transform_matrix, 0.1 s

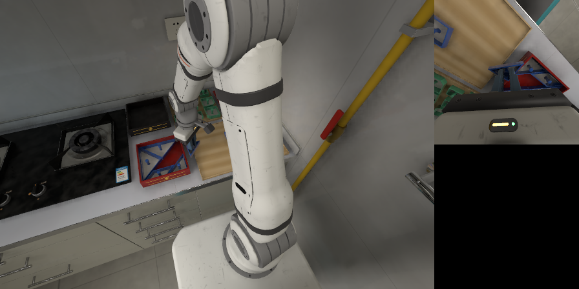R 442 75 96, 0 0 -100, -69 72 0, 11. Base. Camera -6 126 688, 57 -19 -80, -32 -95 0
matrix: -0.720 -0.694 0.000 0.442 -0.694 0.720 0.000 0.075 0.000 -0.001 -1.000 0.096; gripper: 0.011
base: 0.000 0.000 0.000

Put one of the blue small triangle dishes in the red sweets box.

matrix: -0.596 -0.803 0.000 0.457 -0.803 0.596 0.000 0.086 0.000 -0.001 -1.000 0.097; gripper: 0.007
